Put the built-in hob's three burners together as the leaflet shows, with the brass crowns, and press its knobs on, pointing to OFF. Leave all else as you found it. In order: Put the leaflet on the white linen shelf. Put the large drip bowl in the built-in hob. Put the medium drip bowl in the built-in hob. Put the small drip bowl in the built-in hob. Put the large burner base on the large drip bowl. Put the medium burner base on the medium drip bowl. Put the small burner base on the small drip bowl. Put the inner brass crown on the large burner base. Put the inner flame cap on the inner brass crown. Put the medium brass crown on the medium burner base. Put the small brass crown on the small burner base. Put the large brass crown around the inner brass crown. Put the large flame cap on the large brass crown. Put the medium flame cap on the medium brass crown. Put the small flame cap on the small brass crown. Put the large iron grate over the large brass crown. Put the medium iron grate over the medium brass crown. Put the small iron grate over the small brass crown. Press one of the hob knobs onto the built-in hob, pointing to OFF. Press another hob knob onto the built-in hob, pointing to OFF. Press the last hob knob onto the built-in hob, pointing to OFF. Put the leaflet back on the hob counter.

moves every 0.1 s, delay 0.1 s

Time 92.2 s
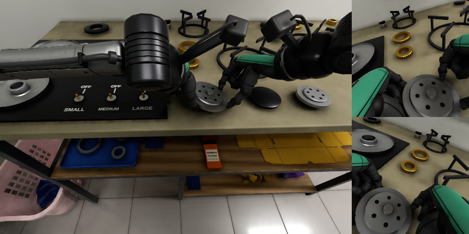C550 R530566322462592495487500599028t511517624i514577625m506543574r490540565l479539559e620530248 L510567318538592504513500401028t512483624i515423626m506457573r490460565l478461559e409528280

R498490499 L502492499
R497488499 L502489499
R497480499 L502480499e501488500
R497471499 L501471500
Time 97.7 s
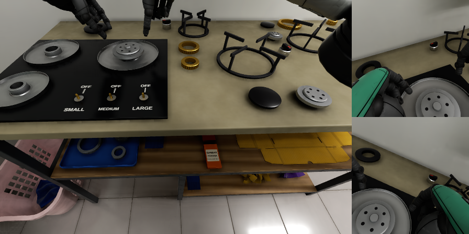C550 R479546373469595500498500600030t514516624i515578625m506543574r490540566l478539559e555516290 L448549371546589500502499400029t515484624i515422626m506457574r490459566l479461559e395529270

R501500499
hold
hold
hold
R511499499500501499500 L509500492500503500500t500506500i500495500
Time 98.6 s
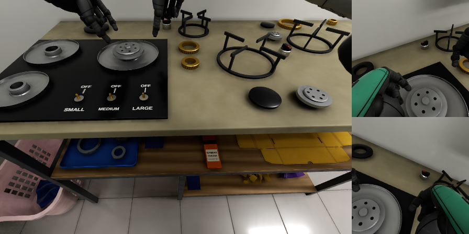C550 R491547372472596501503500600030t514516624i515578625m506543574r490540566l478539559e567516288 L457549363544589496492500400048t515496624i515409626m506457574r490459566l479461559e393529268

R551499496499506496500e535495490 L539499464500514501500i500494500
R551499496499507495500e533496488 L539499464500514502500
R552500496499507495500e531498488 L540499464500513502500
R552499496499506495500e530500487 L540499464500513502500
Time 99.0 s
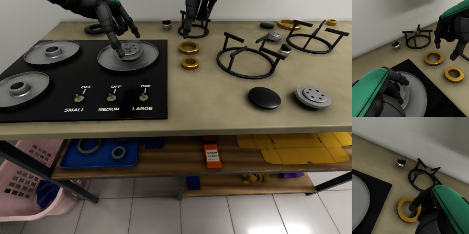C550 R513547370479598503513499599030t514516624i515578625m506543574r490540566l478539559e582515284 L474548347541591488473500404062t515505624i515400626m506457574r490459566l479461559e393530268

R552499496499506496500e528500486 L539499464500514502500e505497505
R551499495499507496500e526499485 L539498463500514501500e507496506
R551499495499507495500e524500485 L540498463500513501500
R552499496499507495500e522499485 L540499464500513502500
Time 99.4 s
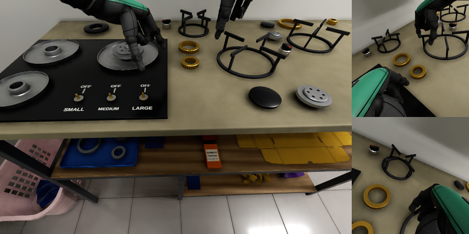C550 R536546368485599504523499597030t514516624i515578625m506543574r490540566l478539559e594515277 L490548331535592481454499411062t515505624i515400626m506457574r490459566l479461559e396529271

R552500496498507496500 L540499464501513502500
R551500496498507496500 L539499464501513501500
R551499496499506496500 L539499464501513501500
R552499496499506495500 L538499465501513501500
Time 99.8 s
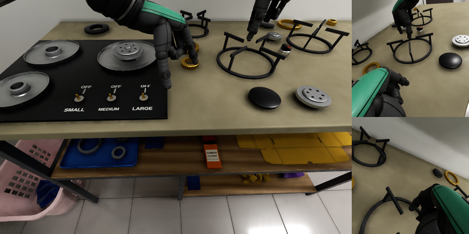C550 R558547367491600503533500594030t514516624i515578625m506543574r490540566l478539559e602516271 L507548315529593476438499421062t515505624i515400626m506457574r490459566l479461559e403528276

R552500497498507495500e514500487 L537498466501513501500e522494513
R550500497498507496500e512499487 L529499472500510501500
R546499497499506496500e511501488 L520499481500507500500
R537499497499505497500e508500491 L511499490
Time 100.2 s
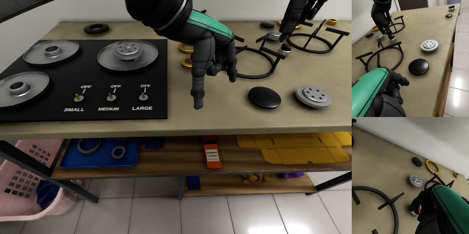C550 R581546365498600502542500591030t514516624i515578625m506543574r490540566l478539559e608516265 L520547302523594473426499433062t515505624i515400626m506457574r490459566l479461559e411526281

R527499498499504498500e505501494 L504499496500501500500
R514499499
hold
R500500499
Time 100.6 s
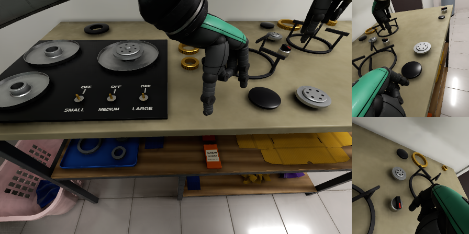C550 R591547364500600501546499589030t514516624i515578625m506543574r490540566l478539559e609517264 L522547300522594473425499434062t515505624i515400626m506457574r490459566l479461559e412526281

hold
hold
B502494500
B507483500
R502501501 B512470500
